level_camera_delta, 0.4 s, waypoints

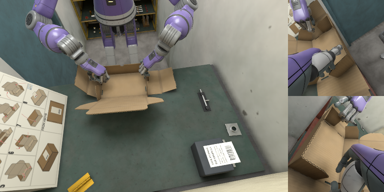R -244 636 480, -10 97 -24, 99 7 -14, 14, tips 18 24 107, 18 63 108, 6 43 67, -10 41 60. L 34 625 544, 22 98 4, 96 -22 19, 0, tips 64 -96 80, 23 -78 103, 5 -83 110, -13 -78 105. Base. Camera 1557, -2 85 53, 100 3 0

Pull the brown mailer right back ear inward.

R486409504504502501496t500504498i499502500m500500507r500499506 L501509503501501497500t500499499i500493504m501493504r500500500 B500500500
